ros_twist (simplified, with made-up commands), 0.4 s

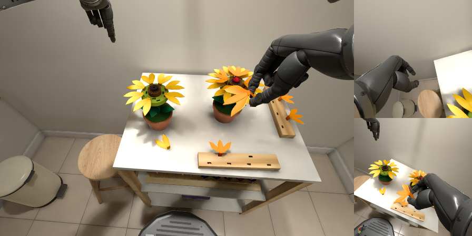R 316 -111 1152, 1 30 -95, 100 3 2, 2, tips 15 34 124, 16 58 125, 6 43 72, -10 41 64, -21 40 58. L 622 263 1094, 0 0 -100, -94 -35 0, 8, tips 15 -31 125, 16 -63 126, 7 -44 74, -10 -41 66, -21 -39 59. Base. Head 5 49. Camera 96 6 1358, 61 5 -79, 8 -100 0

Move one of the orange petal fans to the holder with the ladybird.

right_twist: {linear: {x: 0.066, y: -0.203, z: -0.093}, angular: {x: 0.01, y: 0.01, z: -0.02}}
right_gripper: {position: 0.001}
right_thumb: {thumb_x: 0.000, thumb_y: 0.000, thumb_z: 0.000}
right_index: {index_x: 0.000, index_y: 0.000, index_z: 0.000}
right_middle: {middle_x: 0.000, middle_y: 0.000, middle_z: 0.000}
right_ring: {ring_x: 0.000, ring_y: 0.000, ring_z: 0.000}
right_little: {little_x: 0.000, little_y: 0.000, little_z: 0.000}
left_twist: {linear: {x: 0.000, y: -0.002, z: 0.001}, angular: {x: 0.00, y: 0.00, z: 0.00}}
left_gripper: {position: 0.007}
left_thumb: {thumb_x: 0.000, thumb_y: 0.000, thumb_z: 0.000}
left_index: {index_x: 0.000, index_y: 0.000, index_z: 0.000}
left_middle: {middle_x: 0.000, middle_y: 0.000, middle_z: 0.000}
left_ring: {ring_x: 0.000, ring_y: 0.000, ring_z: 0.000}
left_little: {little_x: 0.000, little_y: 0.000, little_z: 0.000}
cmd_vel: {linear: {x: 0.000, y: 0.000}, angular: {z: 0.000}}
head: {pan: 0.00, tilt: 0.00}
